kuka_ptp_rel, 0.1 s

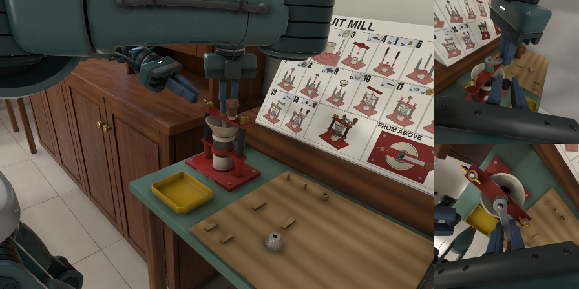R joints 88 36 -92 95 -92 89 6, 480 -159 201, -2 -4 -100, 79 -61 1, 13. L joints 57 34 -76 111 -120 30 3, 442 -75 218, 28 -86 -42, -95 -32 1, 17. Torso joints 459. Base. Camera -47 -604 466, 66 59 -47, 68 -73 3

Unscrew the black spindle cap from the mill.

R: PTP_REL {A1 0.82, A2 -0.06, A3 0.49, A4 -0.09, A5 0.86, A6 1.12, A7 -0.08}
R: GRIP(0.2)
L: PTP_REL {A1 -3.03, A2 2.30, A3 0.26, A4 2.62, A5 -2.94, A6 -0.69, A7 0.66}
L: GRIP(0.3)
